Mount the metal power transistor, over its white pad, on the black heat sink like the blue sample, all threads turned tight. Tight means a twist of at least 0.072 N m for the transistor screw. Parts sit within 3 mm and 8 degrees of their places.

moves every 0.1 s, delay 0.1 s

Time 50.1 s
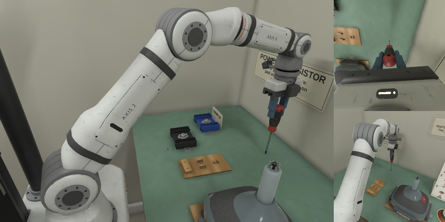C528 R589587407500600500592500540031e507514365

R457477514499469501500
R448486517499463501500
R443494519500459501500
R441498520500457500500
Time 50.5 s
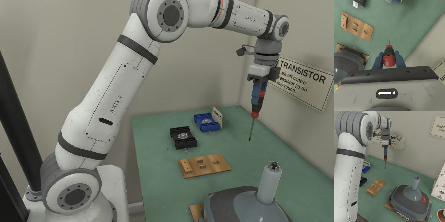C528 R572577412500600499566500576031e493504364

R440499520500457500500
R440499520500457501500
R441499519500457501500
R443500519500457501500
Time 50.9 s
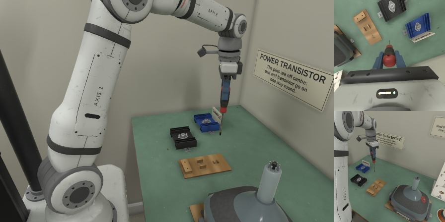C528 R545576421501600499507501600031e477496361

R446500518500458501500
R453501516500464501500
R462502513500472501500
R475504509500483501500
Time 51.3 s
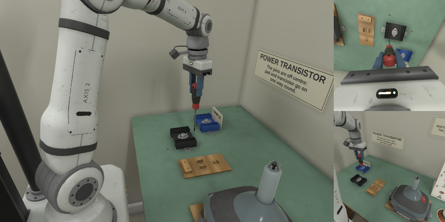C528 R522577428501600500448501586031e465492359

R487504505501492501500
R496502502
R499500500500500500500
hold
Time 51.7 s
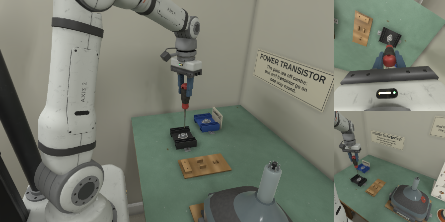C528 R515578430500600500435500576031e462491358

hold
R503503501
R505506502
R505508502
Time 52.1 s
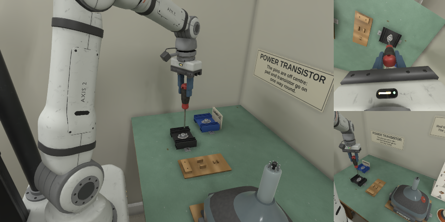C528 R515579431500600500435500576031e463491359

R504507501
R503507500
R501507500
R500506500
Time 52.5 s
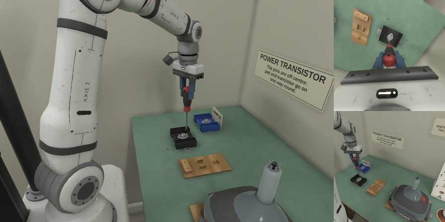C528 R517582431500600500435500576031e464492360

R500504500500504500500
R500503500500523500500
R500503501500544500500
R499504501500553500500
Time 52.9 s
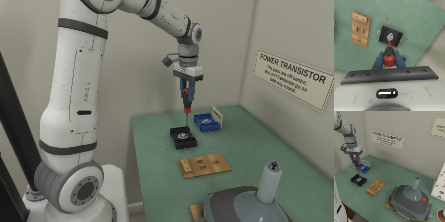C528 R517583431500600500446500584031e465492361

R499504501500555500500
R499503500500556500500
R500503500500556500500
R500503501500555500500
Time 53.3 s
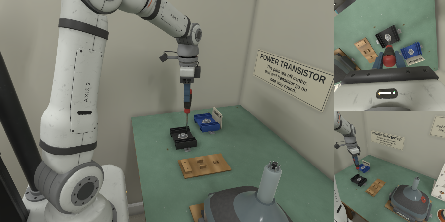C528 R517584432501600500524500597031e465492361

R500503501500555500500
R500503501500556500500
R500503500501556500500
R500503500501555500500
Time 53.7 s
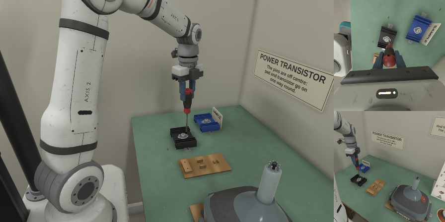C528 R517584432501600500587500548031e465493361

R500503500501555500500
R500503501500556500500
R500503500501556501500
R500503500501556500500
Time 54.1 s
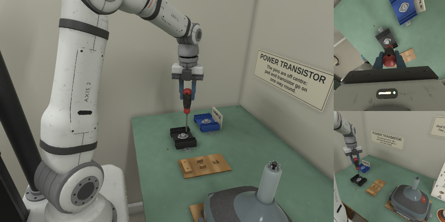C528 R517584432501600500595499469031e465493361

R500503500501556500500
R500503500501555500500
R500503500501555500500
R500503500501556500500
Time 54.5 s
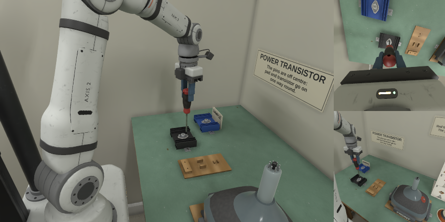C528 R517584432501600500542499409031e465493361

R500503500501556500500
R500503500501556500500
R500503499501555500500
R500503499501555500500
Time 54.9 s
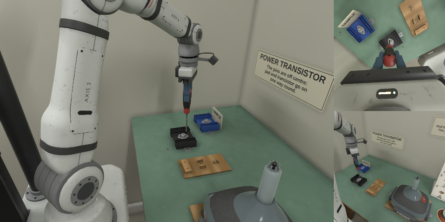C528 R517584431501600500461500408031e465493361

R499503500501556500500
R499503500501556500500
R499503500501556500500
R499503500501556500500
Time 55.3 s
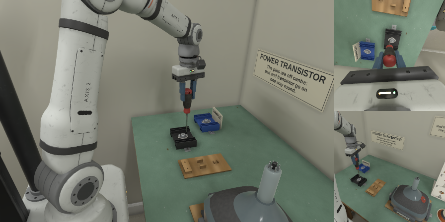C528 R517584431501600500406500466031e465492361

R499503500500552500500
R500503500500532500500
R500503500500512500500
hold
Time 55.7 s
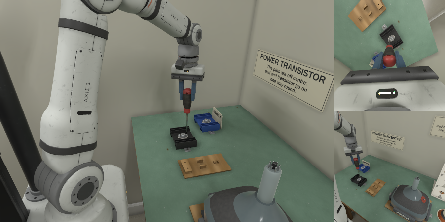C528 R517584431501600500406500533031e465492361

hold
R500500500
R500497500500496500500
R500496500500476501500
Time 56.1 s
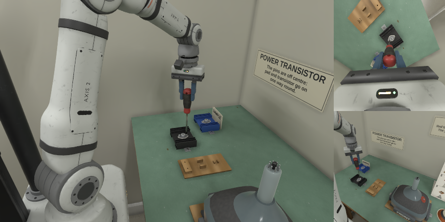C528 R517584431500600500406500534031e465492361

R500497500500454501500
R501499500500444500500
R501500500500443500500
R501499500500443501500
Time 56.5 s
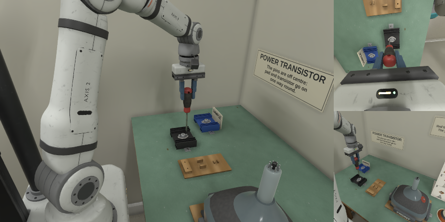C528 R517583431501600500405501469031e465492360

R501499501500442501500
R500500501500442501500
R499500501500442500500
R500500501500442500500
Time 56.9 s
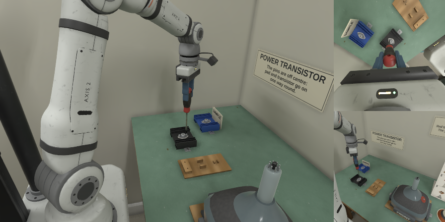C528 R517583432500600500462500407031e465492361

R500499500500442500500
R500499500499442501500
R499500501499442501500
R499500501500442500500
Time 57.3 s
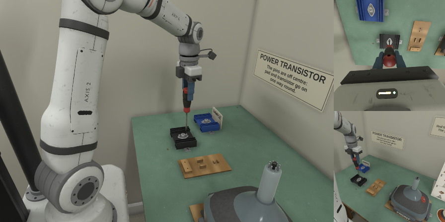C528 R517583432500600500546500411031e465492361

R499500500500442500500
R499499499500442501500
R499500500500442501500
R500500500500442500500
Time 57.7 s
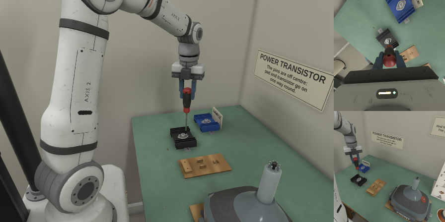C528 R517583432499600500598501478031e465493361

R499499500500442500500
R499499500500442500500
R499500499500442501500
R500500499500442501500
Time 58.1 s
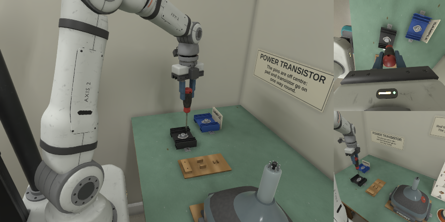C528 R517583432500600500579500561031e465492361

R500500499500446500500
R500502500500466500500
R500503500500492500500
R500503500500522500500
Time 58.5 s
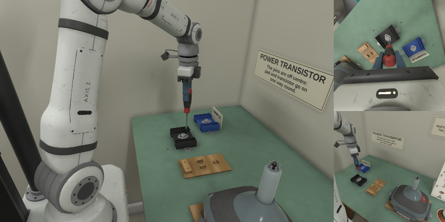C528 R517583432500600500530500596031e465492361

R499502500500546500500
R499501501500556500500
R500501501500558500500
R500501501500559500500
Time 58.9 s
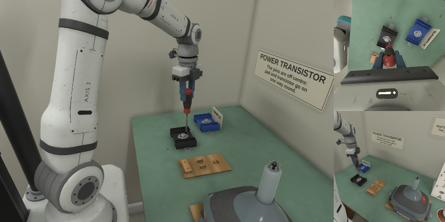C528 R517584432501600500582500557031e465492361

R500501500501559500500
R501501500501558500500
R501501500501558501500
R501501500501558501500
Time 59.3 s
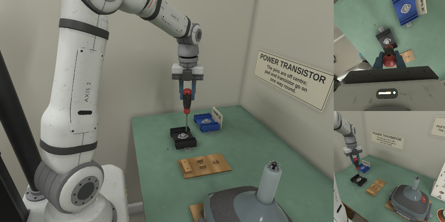C528 R517584432501600500597499474031e465493361

R500501500501558500500
R500501500500559500500
R500501500500559500500
R500501500501558500500
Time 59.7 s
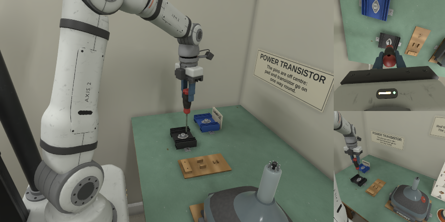C528 R517584432500600499542499409031e465493361

R500501499501558500500
R500501499501558500500
R499501500501558500500
R499501500501558500500
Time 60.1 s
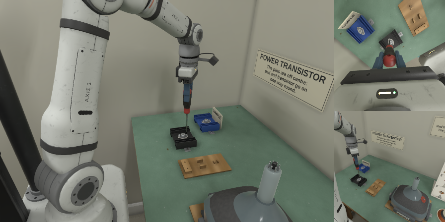C528 R517584431500600500458500409031e465493361

R499501500501558500500
R499501500501558500500
R499501500501558500500
R499501500501558500500
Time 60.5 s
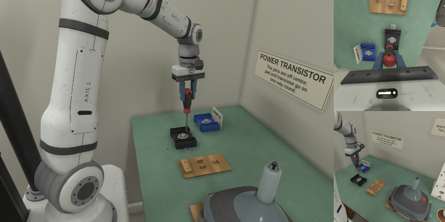C528 R517584431501600500404500473031e465492361

R499501500501554500500
R500501500500534500500
R500501500500513500500
hold
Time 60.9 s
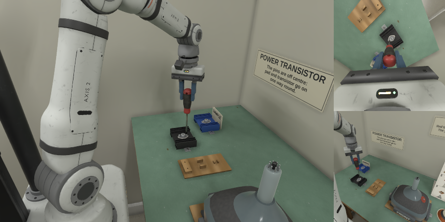C528 R517584431500600500406500535031e465492361

hold
R500499500
R500497500500496500500
R501497500500476501500
R501498500500454501500
